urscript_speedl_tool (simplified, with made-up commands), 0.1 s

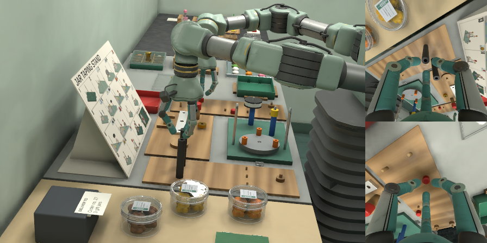R 109 629 1861, 0 100 0, 88 0 48, 27, tips 0 -22 147, 19 11 147, -19 11 147. L 31 537 1262, 0 100 0, -100 0 5, 28, tips 0 22 146, 19 -11 146, -19 -11 146. Base. Camera 1462, 2 38 93, 100 -6 0

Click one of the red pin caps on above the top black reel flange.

right: speedl(in_tool([0.002, 0.001, 0.068, 0.00, 0.00, 0.00]), a=5)
right: rq_move(205)
right: set_thumb([0.000, 0.000, 0.000])
right: set_index([0.000, 0.000, 0.000])
right: set_middle([0.000, 0.000, 0.000])
left: speedl(in_tool([0.000, 0.000, 0.000, 0.00, 0.00, 0.00]), a=5)
left: rq_move(205)
left: set_thumb([0.000, 0.000, 0.000])
left: set_index([0.000, 0.000, 0.000])
left: set_middle([0.000, 0.000, 0.000])
set_base([0.000, 0.000, 0.00])
